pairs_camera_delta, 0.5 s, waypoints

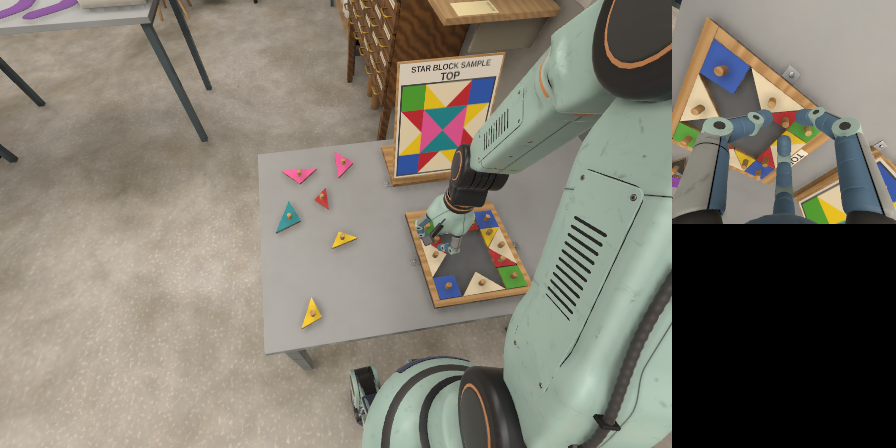R 241 32 717, 1 50 87, -30 -82 48, 31, tips 0 -24 146, 20 12 146, -20 12 147. Base. Head -8 60. Camera 722, 0 -50 -87

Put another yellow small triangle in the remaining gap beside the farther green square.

position x=-143 y=-22 z=+13 rotation rx=-0.4 ry=-16.7 rz=-28.0 grip=+1 thumb thumb_x=+0 thumb_y=+0 thumb_z=+0 index index_x=+0 index_y=+0 index_z=+0 middle middle_x=+0 middle_y=+0 middle_z=+0 | base forward=+0 left=+0 turn_left=+0.0
